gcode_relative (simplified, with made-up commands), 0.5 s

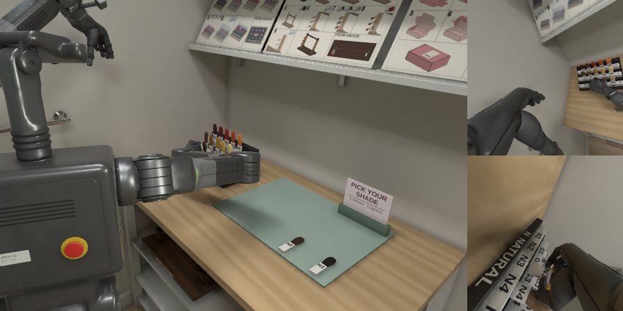R 610 -494 94, 34 -91 -25, 93 36 -2, 10, tips 18 29 107, 18 63 108, 7 45 63, -10 42 56, -22 41 51. L 511 -123 508, 7 -4 -100, -86 50 -8, 96, tips 15 12 123, 21 -106 124, 4 -106 125, -13 -107 122, -28 -104 102. Base. Camera -660 -179 650, 87 -30 -39, -31 -95 3

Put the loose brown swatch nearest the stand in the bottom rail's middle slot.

T1 G91 G1 X0.5 Y-1.2 Z-2.5 A-0.2 B-0.6 C0.0 S0.0
